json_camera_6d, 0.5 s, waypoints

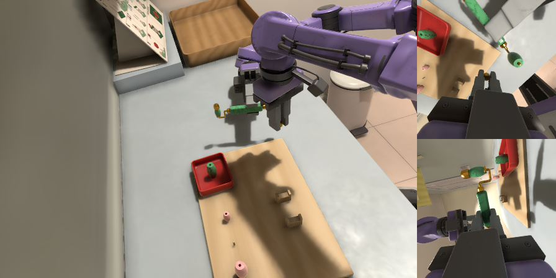R 109 -80 746, -6 74 -67, 18 67 72, 19. L 159 -40 679, 18 68 71, 82 -50 28, 14. Base. Camera 604, -18 -68 -71
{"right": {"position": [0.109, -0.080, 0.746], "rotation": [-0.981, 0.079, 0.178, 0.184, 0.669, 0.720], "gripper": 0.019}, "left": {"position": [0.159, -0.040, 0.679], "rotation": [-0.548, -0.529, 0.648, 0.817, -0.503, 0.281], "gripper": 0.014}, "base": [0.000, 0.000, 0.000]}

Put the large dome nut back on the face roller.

{"right": {"position": [0.109, -0.080, 0.746], "rotation": [-0.983, 0.073, 0.169, 0.174, 0.664, 0.727], "gripper": 0.000}, "left": {"position": [0.161, -0.124, 0.689], "rotation": [-0.587, -0.510, 0.629, 0.789, -0.536, 0.301], "gripper": 0.000}, "base": [0.000, 0.000, 0.000]}
